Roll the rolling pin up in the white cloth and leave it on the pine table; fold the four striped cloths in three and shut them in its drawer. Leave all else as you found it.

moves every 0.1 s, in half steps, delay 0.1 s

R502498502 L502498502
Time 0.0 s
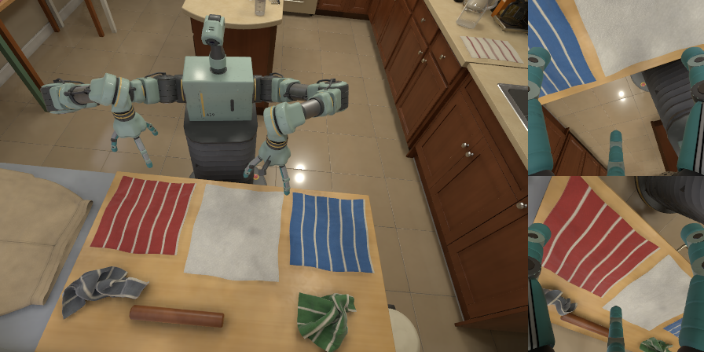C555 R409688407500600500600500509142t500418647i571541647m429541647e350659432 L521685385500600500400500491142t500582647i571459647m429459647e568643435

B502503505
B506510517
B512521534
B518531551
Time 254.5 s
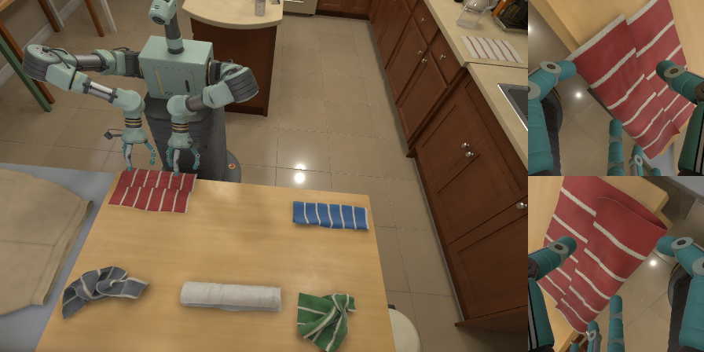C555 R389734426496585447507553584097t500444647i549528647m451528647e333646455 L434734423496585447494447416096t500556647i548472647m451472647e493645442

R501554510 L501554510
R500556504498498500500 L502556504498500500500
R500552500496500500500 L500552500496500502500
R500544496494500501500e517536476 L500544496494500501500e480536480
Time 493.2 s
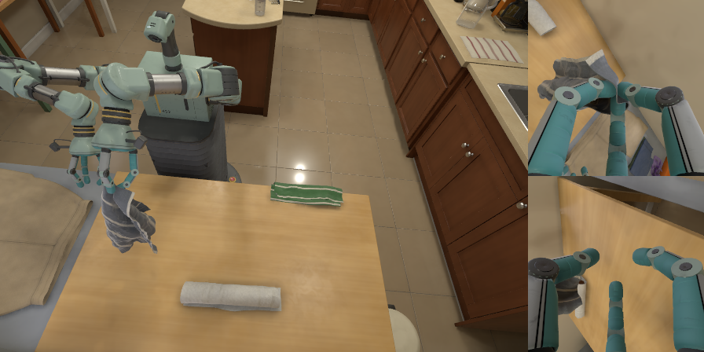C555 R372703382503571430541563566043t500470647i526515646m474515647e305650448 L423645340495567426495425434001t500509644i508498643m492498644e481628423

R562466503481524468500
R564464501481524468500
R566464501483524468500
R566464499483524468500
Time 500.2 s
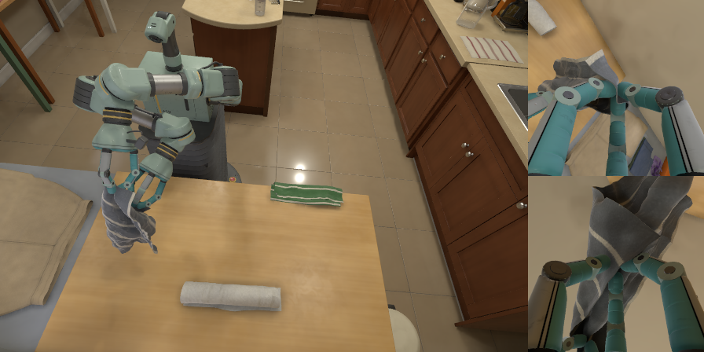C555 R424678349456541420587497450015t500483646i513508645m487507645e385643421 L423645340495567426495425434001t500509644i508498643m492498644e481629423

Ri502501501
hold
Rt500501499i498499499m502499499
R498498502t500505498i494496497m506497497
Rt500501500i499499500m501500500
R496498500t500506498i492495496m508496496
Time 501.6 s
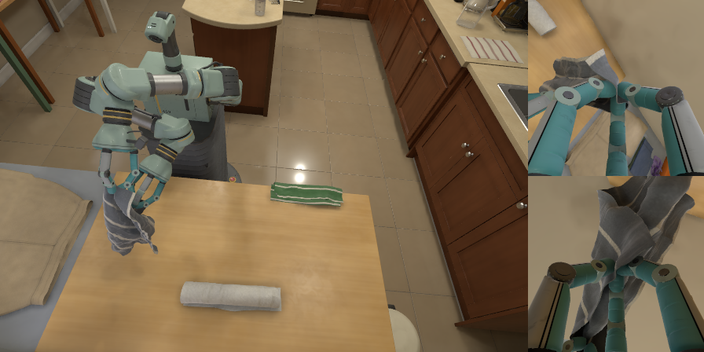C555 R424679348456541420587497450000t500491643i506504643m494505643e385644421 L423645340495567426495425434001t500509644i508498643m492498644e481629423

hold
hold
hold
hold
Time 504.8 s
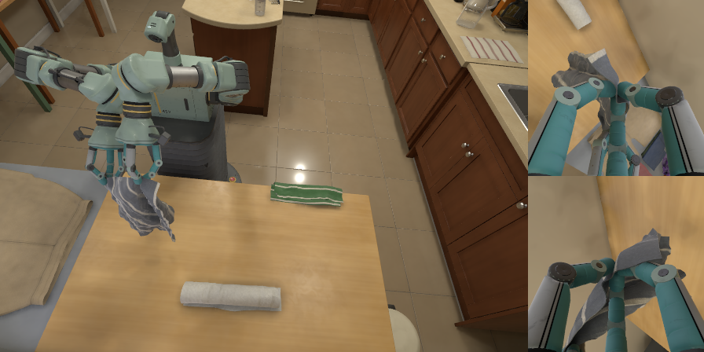C555 R405666360496572431562556555000t500491643i505504643m494505643e346630433 L436647349496581441494441420001t500509644i508498643m492498644e489626426

R489468513520466522500 L521508525510500499500
R489468511520466522500 L521508525510500499500
R489468511520468522500 L521510527510500499500
R489468511518468522500 L521512527510500499500
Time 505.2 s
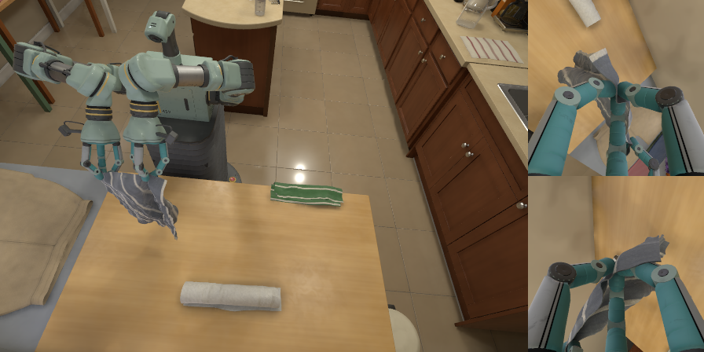C555 R404662361498579438544556570000t500491643i505504643m494505643e346628435 L440648353496584445494445417001t500509644i508498643m492498644e492626427

R491466511518468522500 L521512529508500499500
R491466511518468522500 L523512529508500499500
R493464511520468522500 L523512531508500499500
R493464511518468522500 L523512531510500499500
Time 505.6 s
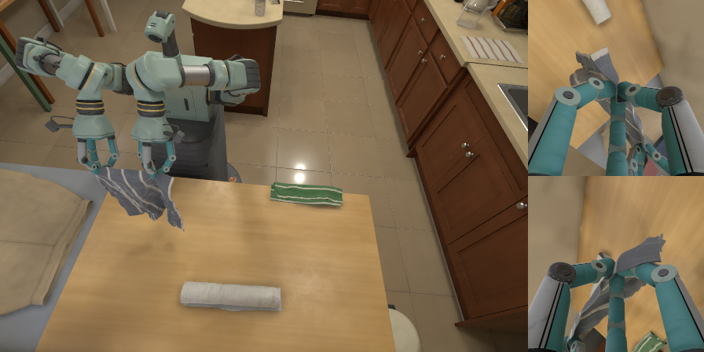C555 R402657363498584446524553581000t500491643i505504643m494505643e350625437 L443651357496586449494449414001t500509644i508498643m492498644e497626428

R495468509516472520500 L521510527
R495474508512478515500 L518508522508500499500
R495482506509486511500
hold
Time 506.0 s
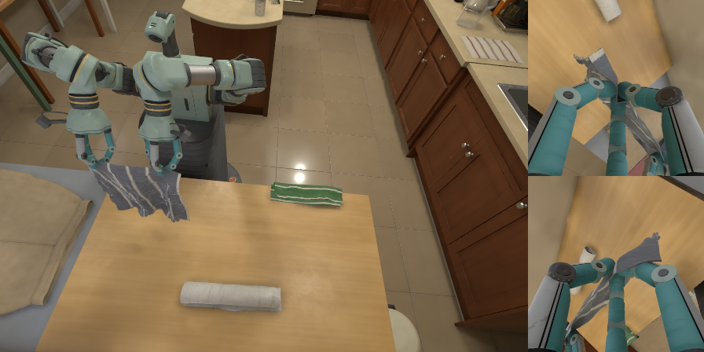C555 R402653364497588452509548587000t500491644i505504643m494505643e354623438 L446653360496588453493453412001t500509644i508498643m492499644e499626429

hold
L502498502
R496498502
hold
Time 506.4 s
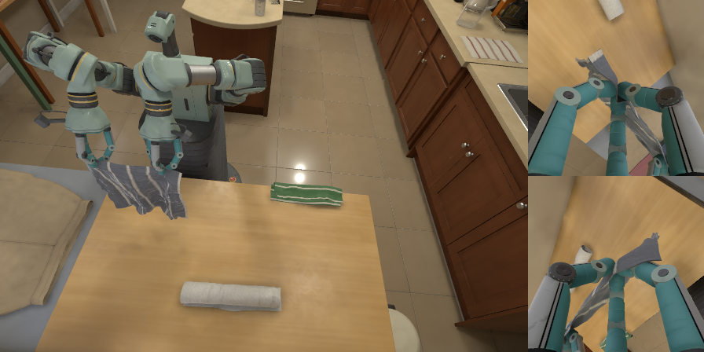C555 R402653364497588454506547588000t500491644i505504643m494505643e355623438 L446653361497589454493454412001t500509644i508498643m492499644e500626429

hold
hold
hold
hold
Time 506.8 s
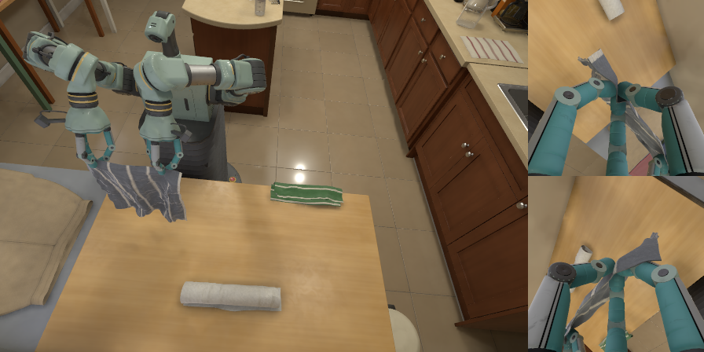C555 R402653364497588454506547588000t500491644i505504643m494505643e355623438 L446653361497589454493454412001t500509644i508498643m492499644e500626429

hold
B497502500
B487508500
B472516499
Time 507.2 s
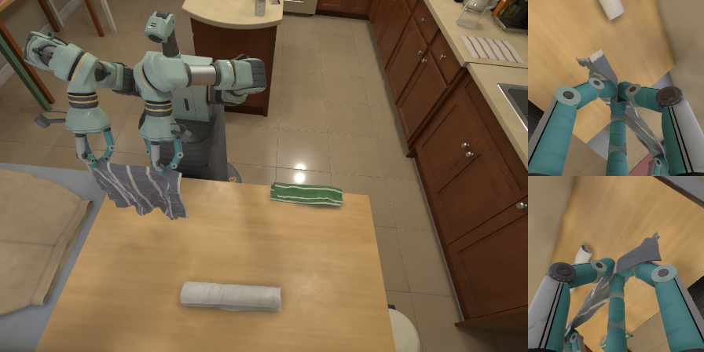C555 R402653364497589454506546588000t500491644i505504643m494505643e357623440 L446654361497589454493454411001t500509644i508498643m492499644e501625431

B459524499
B452529499
B450530500
B455527500
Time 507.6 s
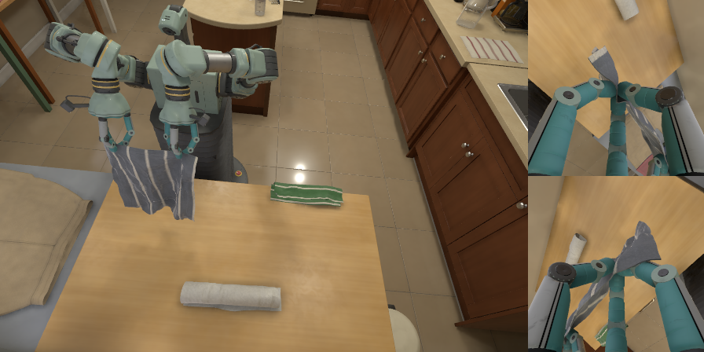C555 R413652381497588453506547588000t500491644i505504643m494505643e365622452 L457652378496588453493453412001t500509644i508498643m492499644e510625443

B465521500
B479512499
hold
hold
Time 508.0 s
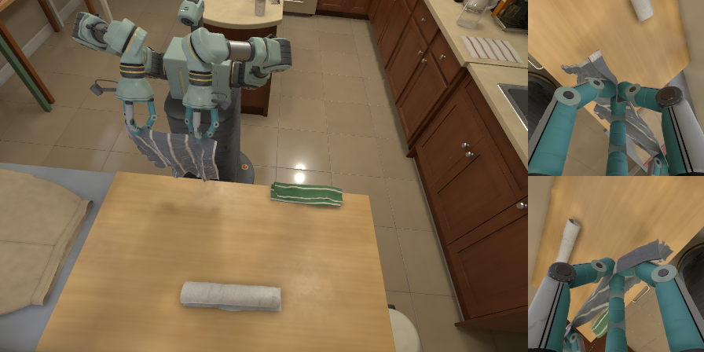C555 R422652393496588453506547588000t500491644i505504643m494505643e375623466 L466653390496588454493453412001t500509644i508498643m492499644e518626457

hold
hold
hold
hold
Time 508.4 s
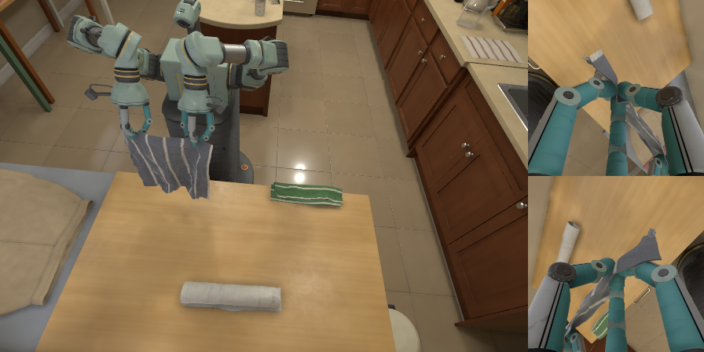C555 R420653391497589454507546588000t500491644i505504643m494505643e375623466 L464654388497589454493454412001t500509644i508498643m492499644e519626457

hold
hold
hold
hold
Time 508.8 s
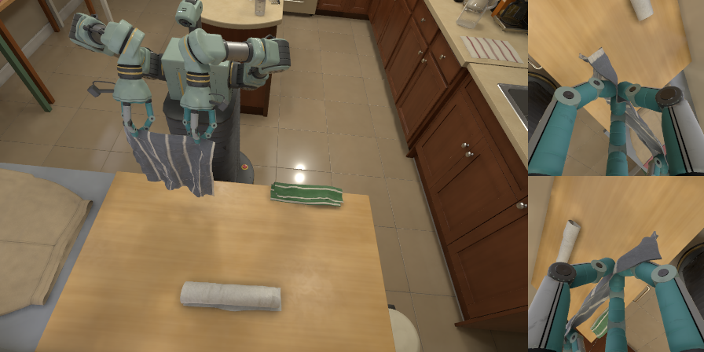C555 R421653392496588454506547588000t500491644i505504643m494505643e375623466 L465653389496589454493454412001t500509644i508498643m492499644e519626457

hold
hold
R500496504500500500500 L500496504500500500500
R497500510502500500500 L499500510502500500500
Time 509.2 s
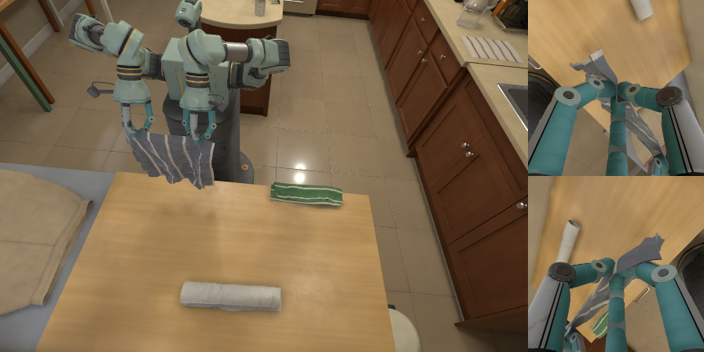C555 R421653392496588454506547588000t500491644i505504643m494505643e375623466 L465653389496589454493454412001t500509644i508498643m492499644e519626457

R494506521506500499500 L496506520508500499500
R490516539514500500500 L494514538514500498500
R485524561520502498500 L489520559522498498500
R482530574527502497500 L486526573527498497500
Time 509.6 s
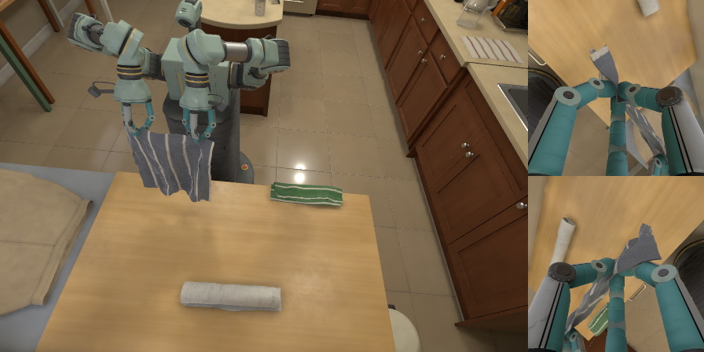C555 R420655397497591459506541591000t500491644i505504643m494505643e373622467 L464655393497591459492459409001t500510644i508498643m492499644e519625457

R481532582530502497500 L487530581530498497500
R482534585530500497500 L489534583528500497500
R486536587527500497500 L490536585526500499500
R488536589522500498500 L494536588522500498500
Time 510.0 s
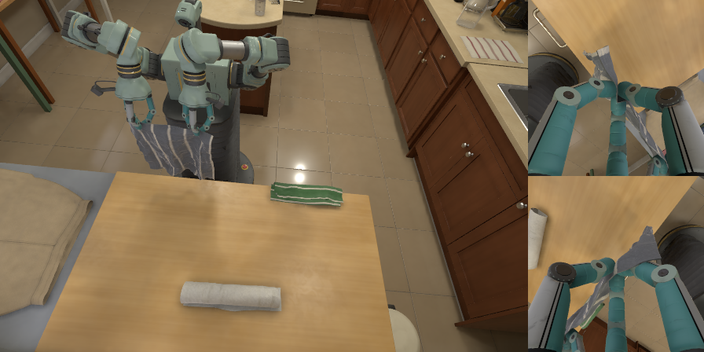C555 R418660409498596473506527596000t500490644i505504643m494505643e367623469 L461660406498596473492473404001t500510644i508498643m492499644e520625458

R489536595518502498500 L495534594518500498500
R491536598514502500500 L495534598514500498500
R491536600514502500500 L495534598514498500500
R491538594512502499500 L496538592514498500500
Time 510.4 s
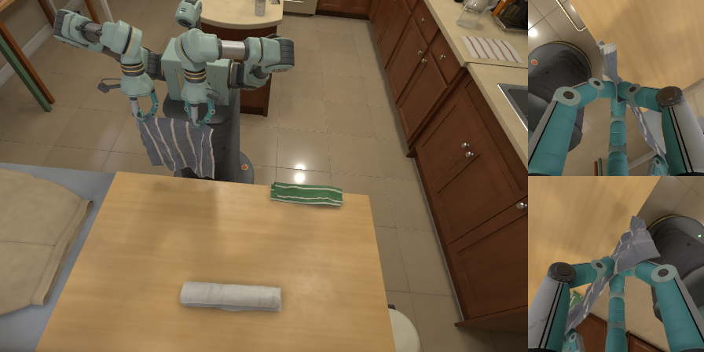C555 R416666424499598481507519598000t500490644i505504643m494505643e359623472 L460666421499598481492481402001t500510644i507498643m492499644e524625459

R492540586514502500500 L497540584514498500500
R494544570514500500500 L498544570514500498500
R496548554514500500500 L500546554512500497500t500481488
R498556538510500499500 L502554538510500499500
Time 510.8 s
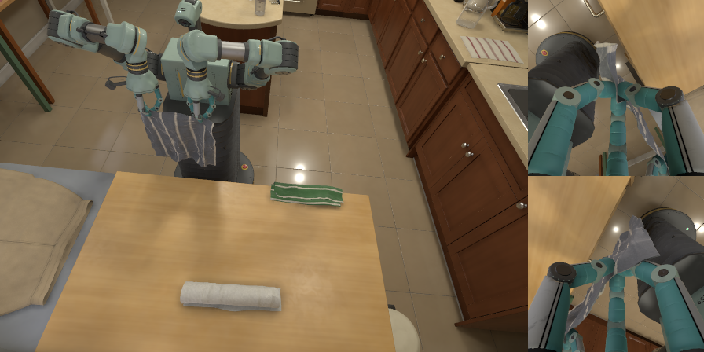C555 R416672435499599488507513599000t500490644i505504643m494505643e355625473 L460672431499599488492488401001t500510644i507498643m492499644e526627458

R499566526508502499500 L501564524508500499500
R500578518 L502578516
R498588514504502498500 L501588512506500501500
R499596510504500498500m522486482 L501594510
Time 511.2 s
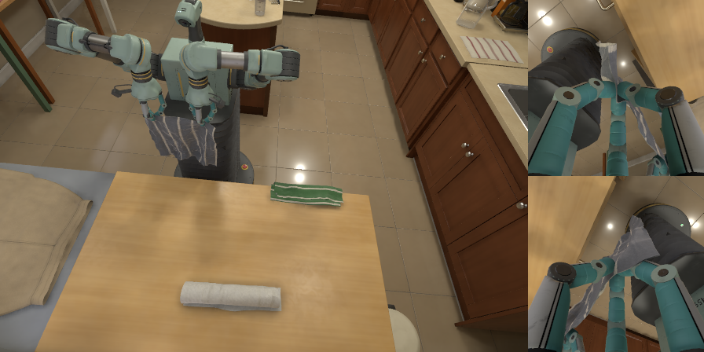C555 R416682438499600492507508599000t500490644i505504643m494505643e352629470 L460682435500600492492492401001t500510644i507498643m492499644e528632455

R499598508 L501596508504500500500
R499592506504500500500 L502590504504500500500
R498582504 L502582502
R496570496 L501570494
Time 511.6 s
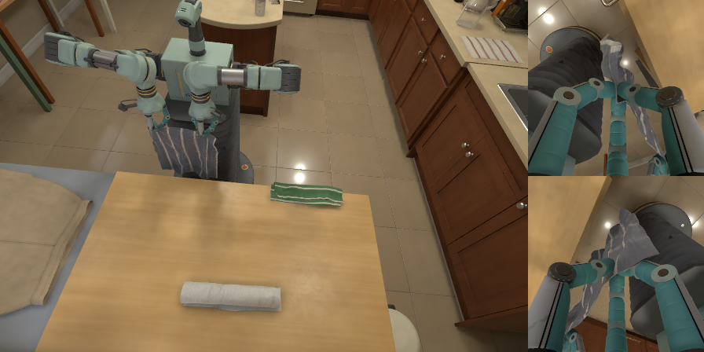C555 R416698439499600494507506600000t500490644i505504643m494505643e349638463 L460698436499600494492494400001t500510644i507498643m492499644e530642448

R496560483 L500560482
R494552465 L498550466
R493544451 L496544449
R493534451 L496534449500500498500
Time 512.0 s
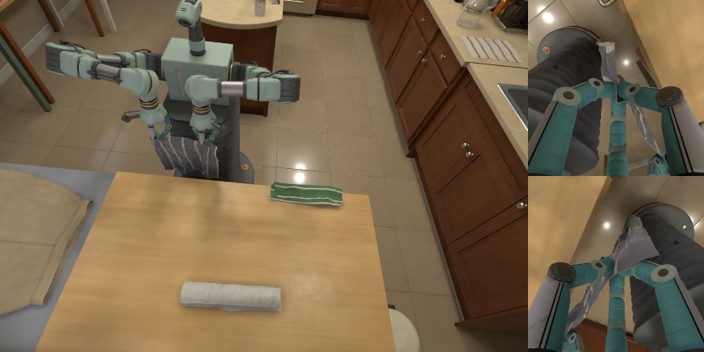C555 R415706436499600495507505600000t500490644i505504643m494505643e349643460 L460706433499600495492495400001t500509644i507497643m492499644e530646445

R496522465 L498522464
R496510483
hold
Lm527512479
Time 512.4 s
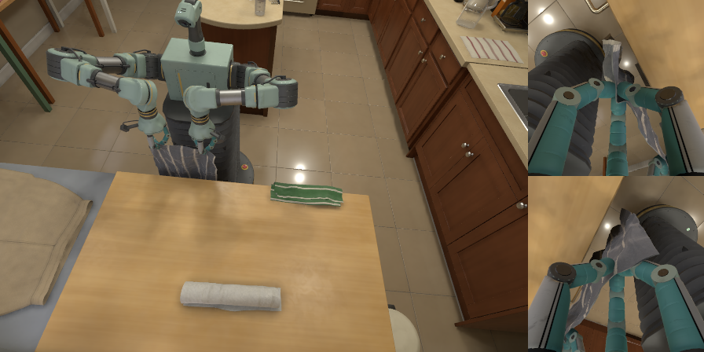C555 R415710430499600495507505600000t500490644i505504643m494505643e349646457 L459710427500600495492495400001t500509644i507497643m491499644e528649443

hold
R498502500 L500500498
R496510481 L500508480
R496520463 L498516462
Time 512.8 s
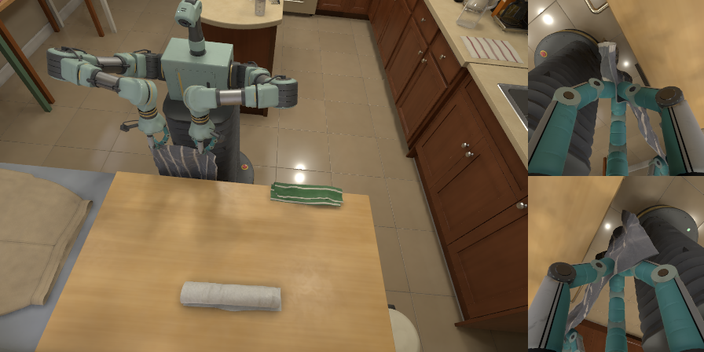C555 R415710430499600494507506600000t500490644i505504643m494505643e349646457 L459710427500600495492495400001t500510644i507497643m491499644e528649442

R494526445 L496524445
R493528437 L495528435
R491528433498502500500 L496528431
R491528433 L496526429
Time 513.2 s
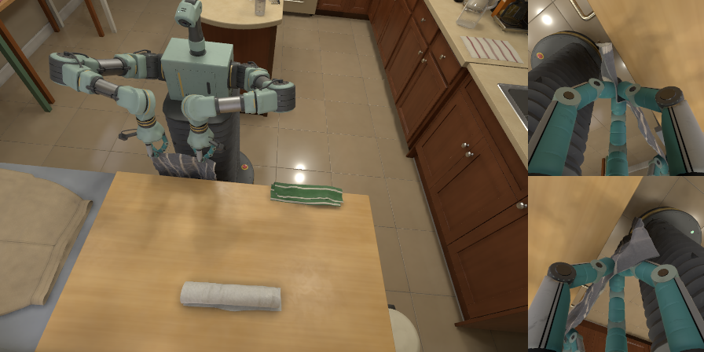C555 R414714420500600495507505600000t500490644i505504643m494505643e351649454 L458714417500600495492495400001t500510644i507498643m491499644e526652440

R492526431 L496524429498498500500
R492524429 L496524427
R492524427 L496522427496500500500
R492522429 L496524427
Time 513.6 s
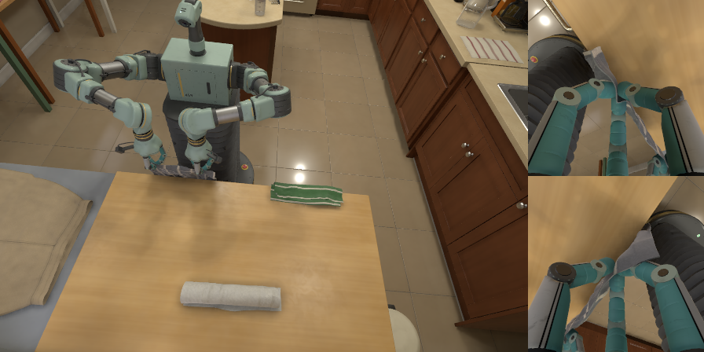C555 R413718409500600494507506600000t500490644i505504643m494505643e355653451 L458718406500600495493495400001t500510644i507498643m491499644e522655437

R492524431496500502500 L496522429
R491524433 L496522431496500502500
R493524437 L495524433
R493524437494502499500 L495524435494500501500
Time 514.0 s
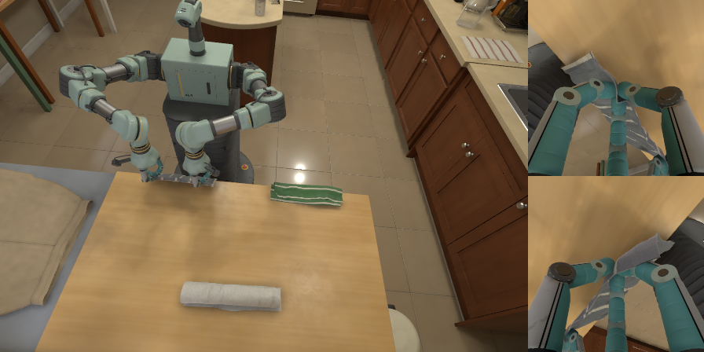C555 R413722398499600493507507600000t500490644i505504643m494505643e359656447 L457722395499600494492494401001t500509644i507497643m491499644e518659435

R493524439494502501500 L497524437
R493526439492502501500 L497524439494500499500
R493524441 L497524439494500499500
R492524443494500501500 L497524441492498499500
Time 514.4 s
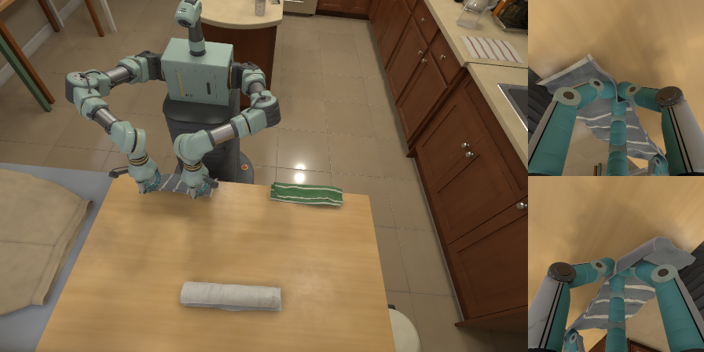C555 R412725390499600491507509599000t500490644i505504643m494505643e362659445 L456725387499600492492492401001t500509644i507497643m491499644e515661433

R492524445494500501500 L499524441492498499500
R492522447492500501500 L498522445
R494522449 L498520447494500501500
R493520451492502499500 L498518449492500501500
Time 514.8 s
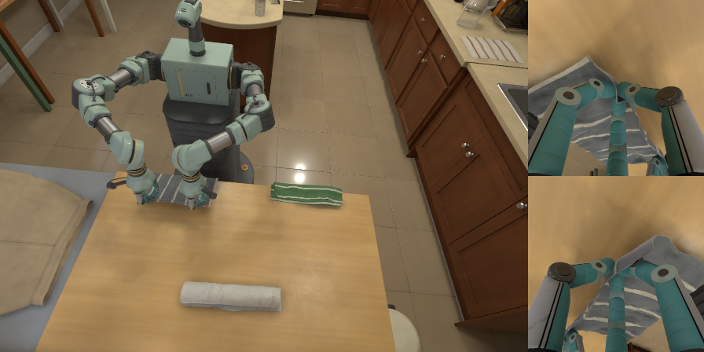C555 R411729381499599488507512599000t500490644i505504643m494505643e366663442 L455729378499599489493489401001t500509644i507497643m492499644e510665431

R493518453492502501500 L499516452490500501500
R493516455490502501500 L499514454490500501500i475513480
R493512457490500501500 L499512456490500501500
R494512461490500501500 L499510460490500501500
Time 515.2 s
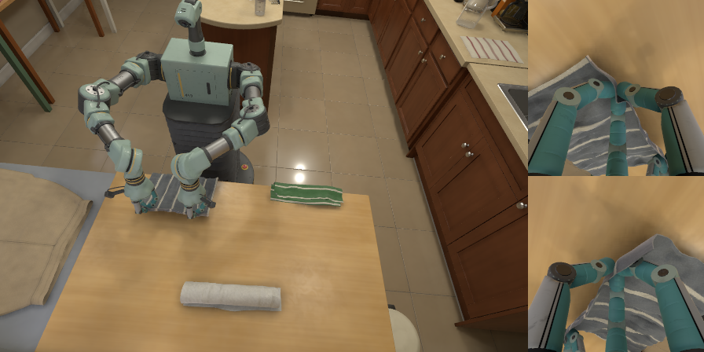C555 R411732372499599484507516598000t500490644i505504643m494505643e371667440 L455732369498599484492484402001t500509644i507497643m492499644e505669430

R495510469490500501500 L500508468490500499500
R495506477 L501506476492500499500
R495502487494502501500 L502502486
L503500492
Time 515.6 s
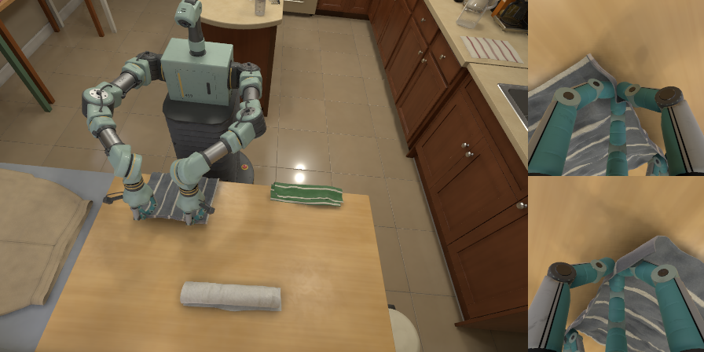C555 R410734367499598480507520598000t500490644i505504643m494505643e373669439 L454734364498598480492480402001t500509644i507496643m492499644e503671429

hold
R498500502
hold
hold
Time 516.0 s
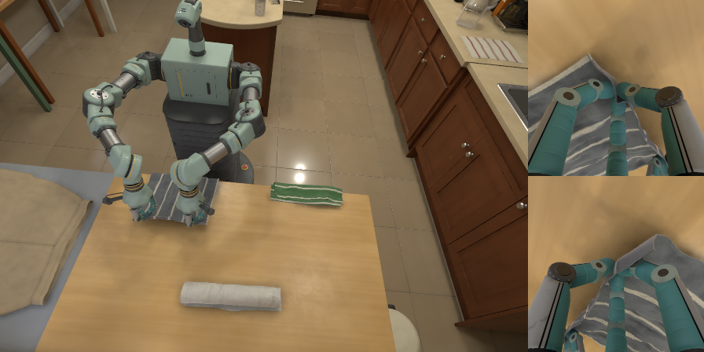C555 R410734367498598479507521598000t500490644i505504643m494505643e373670439 L454734364498598480492480402001t500509644i507496644m492498644e502671429

hold
hold
hold
hold
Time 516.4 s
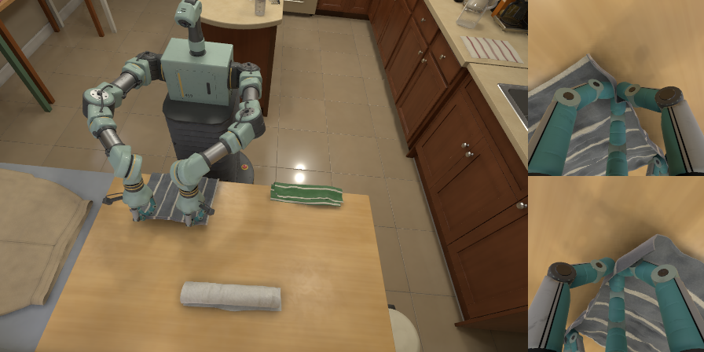C555 R410734367498598479507521598000t500490644i505504643m494505643e373670439 L454734364498598480492480402001t500509644i507496644m492498644e502671429

R498498500 L502498498
R496498496 L501498494
R497498490 L501498488
R496500485 L500498484
R496500481 L500498480
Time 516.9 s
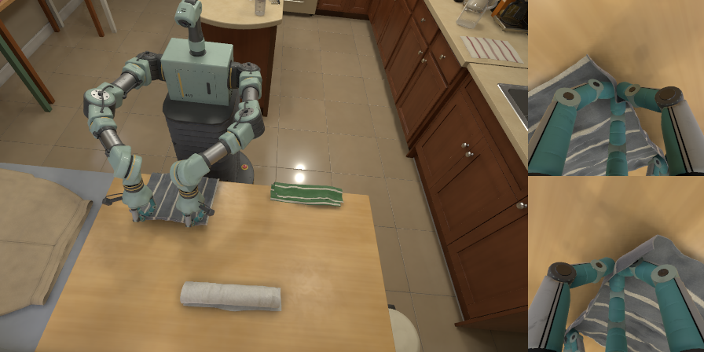C555 R410734366498598479507521598000t500490644i505504643m494505643e375670438 L454734362498598480492480402001t500509644i507496644m492498644e500672429

R494500479 L500498480
R496498481 L502498482
R496498485 L502498486
hold
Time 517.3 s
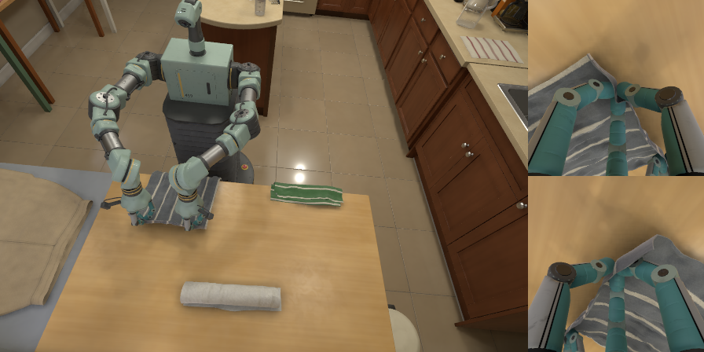C555 R410734362499598479507521598000t500490644i505504643m494505643e379672437 L454734359498598480492480402001t500509644i507496644m492498644e496673428

L502498496
hold
hold
hold
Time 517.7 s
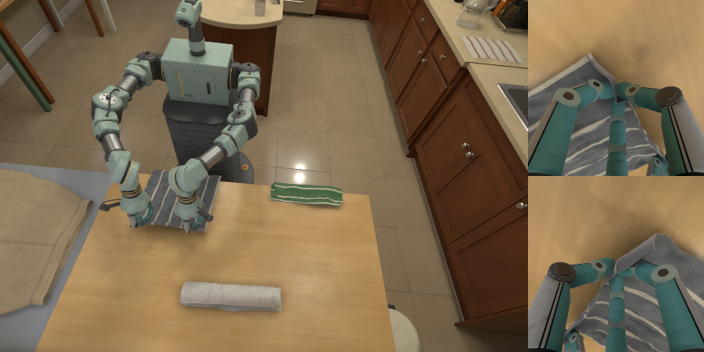C555 R410734361498598479507521598000t500490644i505504643m494505643e380672437 L454734358498598480492480402001t500509644i507496644m492498644e495673428

R499494510498500500500 L503492508498498500500
R498488516 L504486515496498500500
R499480526494500499500 L505478525494500499500
R500474534492502501500 L504472533492500501500
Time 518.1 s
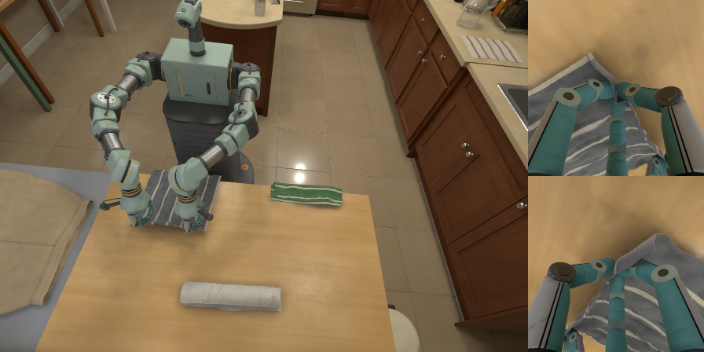C555 R410733362499598479507522597000t500490644i505504643m494505643e377671438 L454733359498598479493479403001t500509644i507496644m492498644e498672429

R500472540492502501500 L506472539492500501500
R501474544492502501500 L505474543490500501500
R501478548490500501500 L507478549490500501500
R502482553488500501500 L506482551488500501500
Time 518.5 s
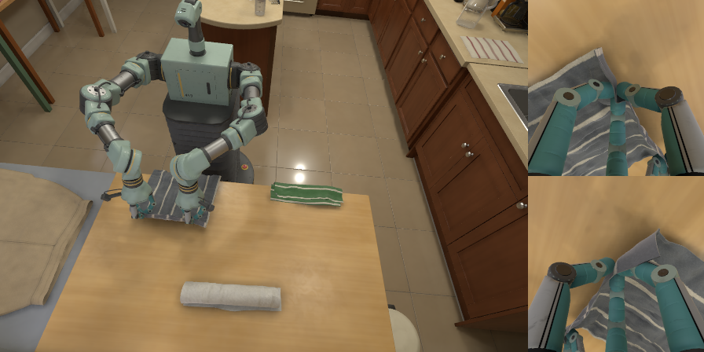C555 R410729368498597474507526596000t500490644i505504643m494505643e369666441 L454729365498597474492474404001t500509644i507496644m492498644e506667430

R502486557486500500500 L506484555486500500500
R503488559486502500500 L506488557486500500500
R501492559486502500500 L508490557486500502500
R504494557486502500500 L508494555486498502500
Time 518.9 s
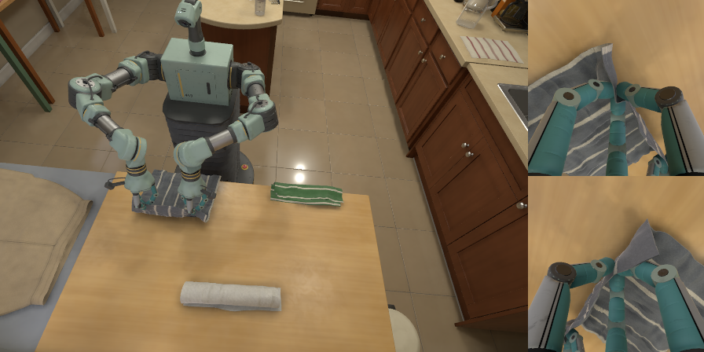C555 R411727376498594467507533594000t500490644i505504643m494505643e361662444 L455727373498594467492467406001t500509644i507496644m492498644e515664432

R502502555486500500500 L506502553486498502500
R502508553486500500500e472490515 L506508553486498500500
R502514553486500500500 L504514551486500500500
R502518551486502500500 L505518549486500500500
